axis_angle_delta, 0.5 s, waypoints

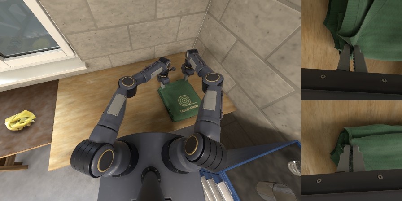R 650 -328 840, -13 -5 -99, -93 -34 14, 4. L 575 -127 840, -13 -4 -99, -93 -34 13, 6. Base. Head -2 61. Camera 40 -4 1579, 48 -2 -88, -4 -100 0

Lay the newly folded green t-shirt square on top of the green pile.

right position: 0.0 0.0 -1.3; rotation: 0.37 -0.93 0.00 4.2; gripper: 0.5
left position: 0.0 0.1 -1.4; rotation: 0.28 -0.96 0.02 3.9; gripper: 0.6
base: 0.0 0.0 0.0
head: -0.1 0.0
